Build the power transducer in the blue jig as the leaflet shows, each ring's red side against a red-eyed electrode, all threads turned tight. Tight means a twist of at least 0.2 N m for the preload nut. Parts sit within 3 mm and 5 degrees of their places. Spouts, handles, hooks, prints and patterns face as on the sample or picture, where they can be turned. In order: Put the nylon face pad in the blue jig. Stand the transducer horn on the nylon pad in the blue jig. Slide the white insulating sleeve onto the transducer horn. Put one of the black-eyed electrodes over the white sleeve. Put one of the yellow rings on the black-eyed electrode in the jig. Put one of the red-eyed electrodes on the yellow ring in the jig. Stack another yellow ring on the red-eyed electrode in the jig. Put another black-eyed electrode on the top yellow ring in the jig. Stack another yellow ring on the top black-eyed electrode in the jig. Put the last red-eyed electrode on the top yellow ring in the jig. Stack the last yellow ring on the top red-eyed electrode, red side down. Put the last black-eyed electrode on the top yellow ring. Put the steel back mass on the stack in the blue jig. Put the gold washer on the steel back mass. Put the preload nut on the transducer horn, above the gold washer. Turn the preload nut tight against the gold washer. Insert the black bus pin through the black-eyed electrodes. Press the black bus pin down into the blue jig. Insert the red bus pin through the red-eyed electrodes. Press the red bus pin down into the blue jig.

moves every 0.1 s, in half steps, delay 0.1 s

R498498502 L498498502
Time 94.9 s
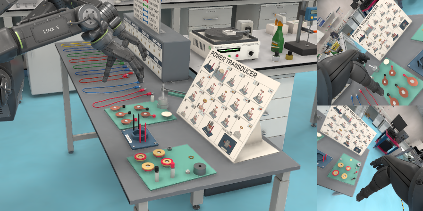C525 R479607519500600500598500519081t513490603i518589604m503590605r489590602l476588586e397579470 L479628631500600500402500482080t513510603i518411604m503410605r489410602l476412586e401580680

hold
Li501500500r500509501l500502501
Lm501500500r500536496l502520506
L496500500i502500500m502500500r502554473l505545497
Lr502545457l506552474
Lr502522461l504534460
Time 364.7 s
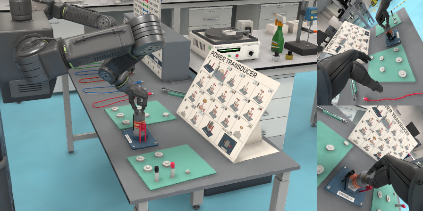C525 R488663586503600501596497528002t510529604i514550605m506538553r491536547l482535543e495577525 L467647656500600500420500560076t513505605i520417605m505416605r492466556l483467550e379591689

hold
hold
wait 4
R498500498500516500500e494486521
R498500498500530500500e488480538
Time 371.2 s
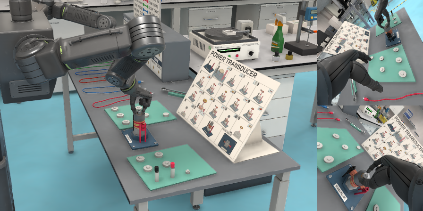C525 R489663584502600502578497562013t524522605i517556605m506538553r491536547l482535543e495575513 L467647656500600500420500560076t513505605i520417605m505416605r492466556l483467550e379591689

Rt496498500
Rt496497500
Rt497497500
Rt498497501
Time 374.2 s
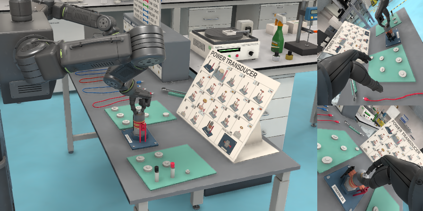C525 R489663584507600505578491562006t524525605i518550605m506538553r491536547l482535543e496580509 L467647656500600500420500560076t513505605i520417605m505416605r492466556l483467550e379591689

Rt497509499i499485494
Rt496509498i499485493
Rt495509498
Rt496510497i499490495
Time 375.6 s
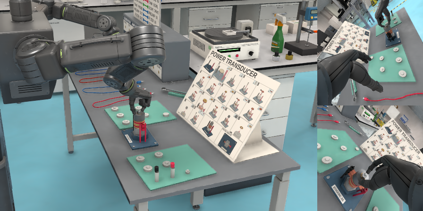C525 R489663584507600505578491562018t524514604i518552603m506538553r491536547l482535543e496580509 L467647656500600500420500560076t513505605i520417605m505416605r492466556l483467550e379591689

Rt496505502i500503501
Rt494509502i500499502
Rt496510501i500496501
Rt498506500i500498501
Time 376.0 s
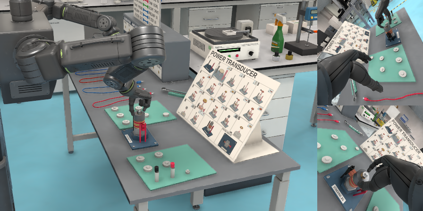C525 R489663584507600505578491562021t523514605i518557603m506538553r491536547l482535543e496580509 L467647656500600500420500560076t513505605i520417605m505416605r492466556l483467550e379591689

Rt497509500i500500502
Rt496511499
Rt496513499i500500501
Rt497511498
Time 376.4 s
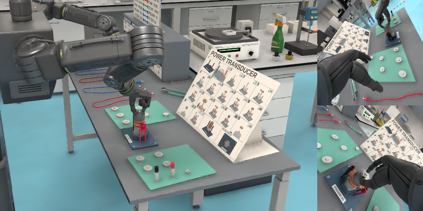C525 R489663584507600505578491562013t519521605i518556606m506538553r491536547l482535543e496580509 L467647656500600500420500560076t513505605i520417605m505416605r492466556l483467550e379591689

Rt498509498
Rt499507497
Rt502504497
R504500501500500502500t504503496
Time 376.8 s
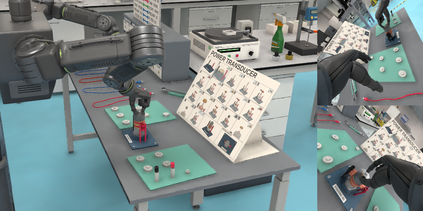C525 R489663584507600505578491562011t519523605i518556605m506538553r491536547l482535543e496580509 L467647656500600500420500560076t513505605i520417605m505416605r492466556l483467550e379591689

R502500500497498505500t504502497
R502498500495496507500t504502499
R500498502495496507500t503502501
Rt503502501
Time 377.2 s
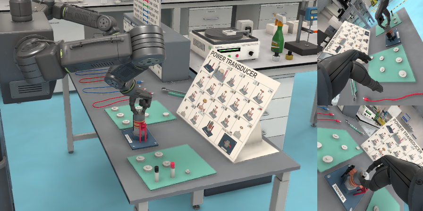C525 R489663584505600504577494563013t522521603i518556605m506538553r491536547l482535543e496580509 L467647656500600500420500560076t513505605i520417605m505416605r492466556l483467550e379591689

Rt494501501
Rt492501500
Rt492502500
hold
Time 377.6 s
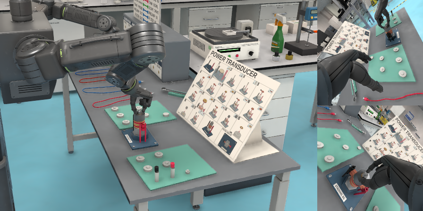C525 R489663584502600502577497564011t519523604i518556605m506538553r491536547l482535543e496579509 L467647656500600500420500560076t513505605i520417605m505416605r492466556l483467550e379591689

Rt497501500
Rt505497501i500494500
Rt512500501i500487497
Rt512517498i499487496
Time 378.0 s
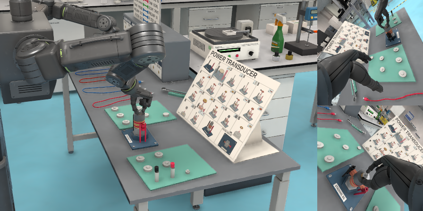C525 R489663584503600502577497564009t517523604i518553606m506538553r491536547l482535543e496579509 L467647656500600500420500560076t513505605i520417605m505416605r492466556l483467550e379591689

Rt510516498i499485494
Rt503519497i498485493
Rt499524493i499485494
Rt495528489
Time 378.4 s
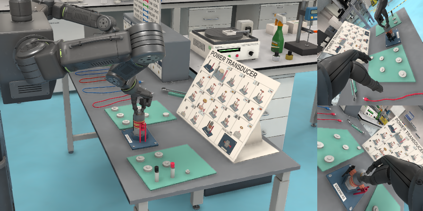C525 R489663584502600502577497564004t524527606i518550605m506538553r491536547l482535543e496578509 L467647656500600500420500560076t513505605i520417605m505416605r492466556l483467550e379591689

Rt495528489i499485493
Ri497483492
Rt498525490
Rt501525490i500481492
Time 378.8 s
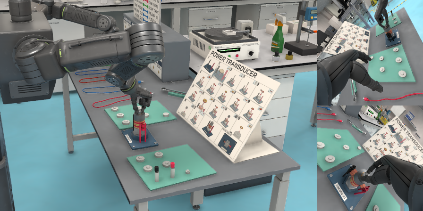C525 R489663584502600502576497564003t520530606i516552605m506538553r491536547l482535543e496578509 L467647656500600500420500560076t513505605i520417605m505416605r492466556l483467550e379591689

hold
hold
R502502498500508500500
R500502498500518500500
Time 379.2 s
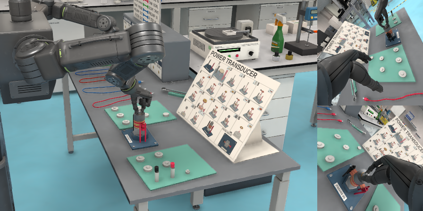C525 R489663584502600502577497564003t521529606i518552605m506538553r491536547l482535543e496578509 L467647656500600500420500560076t513505605i520417605m505416605r492466556l483467550e379591689

R500502498500532500500
R498502498500544500500
R498502498500544498500
R498502498500538498500
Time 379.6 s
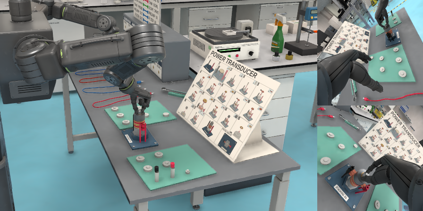C525 R489663584502600502586497551003t520529606i519552605m506538553r491536547l482535543e496580512 L467647656500600500420500560076t513505605i520417605m505416605r492466556l483467550e379591689

R501502496500524498500
hold
hold
R501504496500504500500
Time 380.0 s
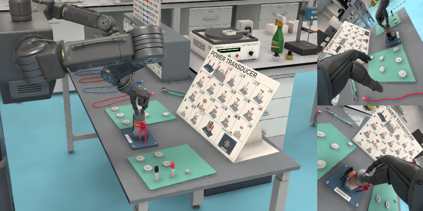C525 R488663584503600502592497540003t518529606i519552605m506538553r491536547l482535543e496582515 L467647656500600500420500560076t513505605i520417605m505416605r492466556l483467550e379591689

hold
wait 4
Rt512525490
Rt514524489
hold
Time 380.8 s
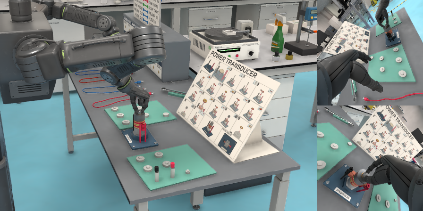C525 R488663584502600501592497539003t518529606i519552605m506538553r491536547l482535543e497582515 L467647656500600500420500560076t513505605i520417605m505416605r492466556l483467550e379591689

Rt512525489
hold
hold
hold
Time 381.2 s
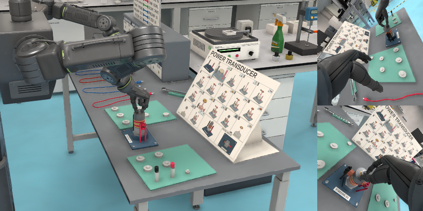C525 R489662583503600501592497539000t528532605i518548604m506538553r491536547l482535543e496581515 L467647656500600500420500560076t513505605i520417605m505416605r492466556l483467550e379591689

R505504503
hold
Rt504517491
Rt503517492
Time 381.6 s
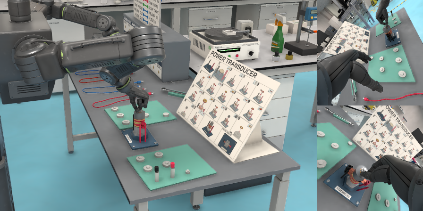C525 R488663583502600501592497540000t530537603i517534598m506538553r491536547l482535543e496582515 L467647656500600500420500560076t513505605i520417605m505416605r492466556l483467550e379591689

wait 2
R506504501
hold
R503502496
R502500492
R500500490t502516492
R500496488t500515493
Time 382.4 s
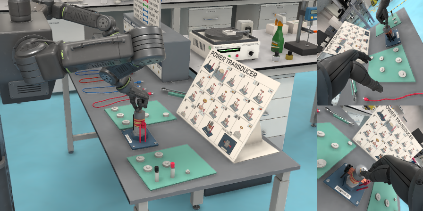C525 R488663583502600501592497540000t531538603i517533598m506538553r491536547l482535543e497582515 L467647656500600500420500560076t513505605i520417605m505416605r492466556l483467550e379591689

R498490489t496518492
R500482492t492520492e497482495
R499468494t490521491e491460502
R501458494t492516492e487442504
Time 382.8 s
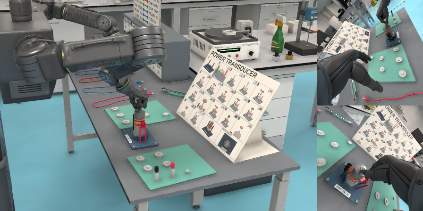C525 R487662582503600501592497539000t530546600i517533598m506538553r491536547l482535543e496581514 L467647656500600500420500560076t513505605i520417605m505416605r492466556l483467550e379591689

R499458496t495512493e485446505
R496466497t496510494
R496480497
hold
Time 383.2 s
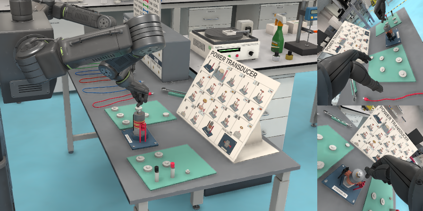C525 R488656581503600501592497539000t528554597i517537599m506538553r491536547l482535543e495573514 L467647656500600500420500560076t513505605i520417605m505416605r492466556l483467550e379591689

hold
hold
R498498498t496508495
Rt495503500i500504502m500499503
Rt494485508i500519506m499498519r500500501
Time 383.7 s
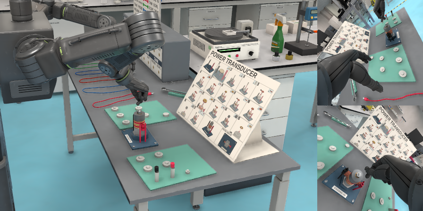C525 R488655581503600501592497539000t529554596i517537599m506538553r491536547l482535543e494572514 L467647656500600500420500560076t513505605i520417605m505416605r492466556l483467550e379591689

Rt490459511i501538507m498513542l500500501
Rt488442505i502547502m498544548r500499504l500499503
Rt490448500i502532499m500552533r500498504l500499504
Rt493468496i501516497m501541512
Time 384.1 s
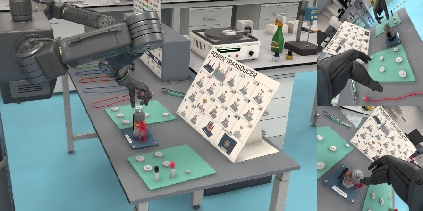C525 R487655581503600501592497539044t519512607i518577606m504559601r492536549l482534545e494572514 L467647656500600500420500560076t513505605i520417605m505416605r492466556l483467550e379591689

Rt497485497r500500502
Rt498494498i500502500m501507499r500500502l500500501
Rt499498499i501500501l500500501
Rr500500502l500500501
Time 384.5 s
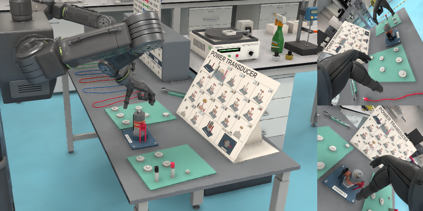C525 R487655581503600501592497539081t514490603i519587604m505588605r492535552l481534547e494572514 L467647656500600500420500560076t513505605i520417605m505416605r492466556l483467550e379591689

Rt499500500m500501500l500500501
Ri500501500r500500502l501500501
Ri500502499
Ri500503499
Rr500499501l500500501
hold
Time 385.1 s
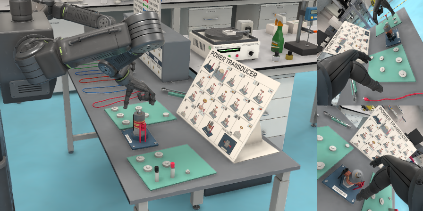C525 R487655581503600501592497539081t513490603i520588604m505590605r492535555l482534549e494572514 L467647656500600500420500560076t513505605i520417605m505416605r492466556l483467550e379591689

hold
Rl500499501
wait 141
R504500493t500505501i500496501m500497500
R510500482500498500500t500512501i500488501m500492500
R525498458500494500500t500516501i500484501m500487500
